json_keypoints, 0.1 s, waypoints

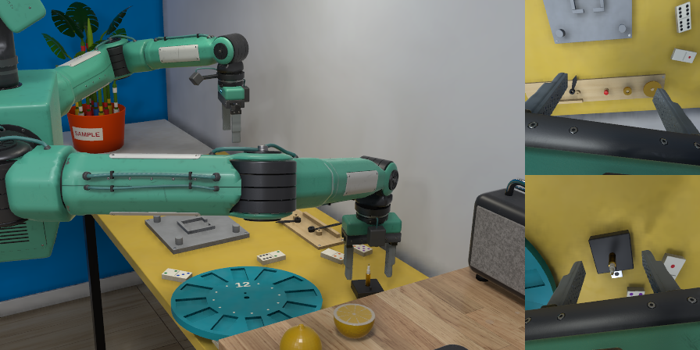R 739 -137 811, 0 1 -100, 99 -10 0, 73. L 551 339 990, 0 0 -100, 0 100 0, 110. Base. Camera 227 -1296 1461, 23 92 -33, 97 -24 0
{"right": {"points": [739.4, -137.9, 930.6, 693.1, -132.4, 810.6, 785.7, -141.8, 810.6]}, "left": {"points": [551.4, 339.2, 1110.5, 551.2, 404.0, 990.3, 551.2, 274.0, 990.6]}, "base": [0.0, 0.0, 0.000]}

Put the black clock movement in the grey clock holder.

{"right": {"points": [738.8, -137.3, 919.1, 692.5, -133.2, 799.1, 785.3, -140.0, 799.1]}, "left": {"points": [550.9, 338.3, 1110.9, 550.8, 403.2, 990.9, 550.8, 273.2, 991.0]}, "base": [0.3, 0.3, 0.000]}
